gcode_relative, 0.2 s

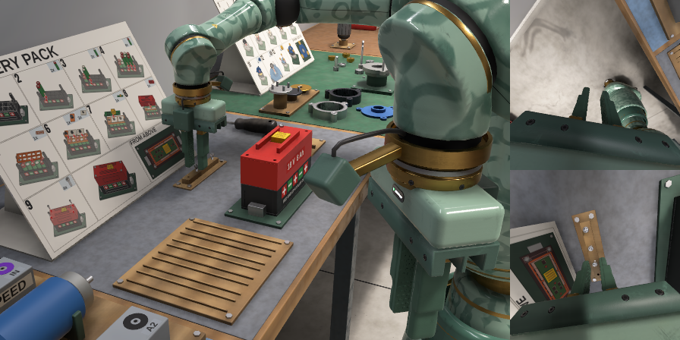R 566 -143 28, 0 0 -100, -88 48 0, 18. L 365 486 176, 0 0 -100, 14 -99 0, 21. Base. Camera 509 838 467, -5 -90 -42, -100 6 0

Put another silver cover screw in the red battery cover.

T1 G91 G1 X0.0 Y0.0 Z0.0 A0.0 B0.0 C0.0 S0.0
